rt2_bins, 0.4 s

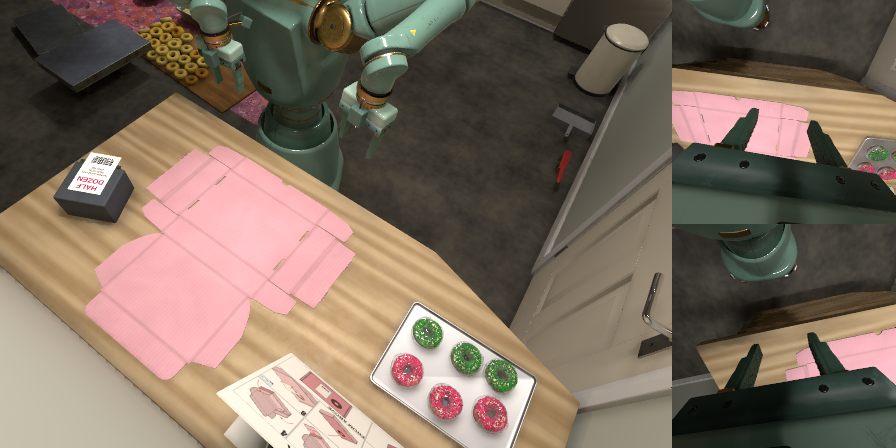R 340 62 140, -3 8 -100, -11 99 8, 64. L 326 465 204, 11 -5 -99, 4 100 -5, 69. Base. Camera 877 778 873, -45 -27 -85, -63 77 8

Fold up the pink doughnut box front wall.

0 123 142 129 168 126 191 255 130 121 125 109 57 106 116 128 128 128
